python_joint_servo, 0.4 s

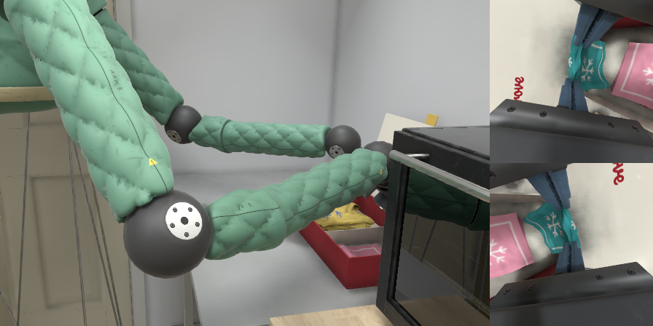R joints 20 33 -28 93 27 -50 -62, 877 -292 131, 70 18 -70, 71 -6 70, 3. L joints 38 3 -56 74 8 -54 -42, 885 -213 131, 65 -31 -70, -72 6 -69, 3. Torso joints 938. Base. Camera 199 -1071 506, 30 92 -26, 95 -31 1
right.servo_j([0.352, 0.569, -0.495, 1.619, 0.473, -0.879, -1.080])
right.gripper.move(0.003)
left.servo_j([0.657, 0.044, -0.976, 1.295, 0.143, -0.946, -0.734])
left.gripper.move(0.003)
torso.move(0.938)
base.move(0.000, 0.000, 0.000)

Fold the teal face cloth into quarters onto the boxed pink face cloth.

right.servo_j([0.348, 0.560, -0.502, 1.581, 0.468, -0.835, -1.090])
right.gripper.move(0.000)
left.servo_j([0.651, 0.039, -0.981, 1.264, 0.123, -0.906, -0.729])
left.gripper.move(0.001)
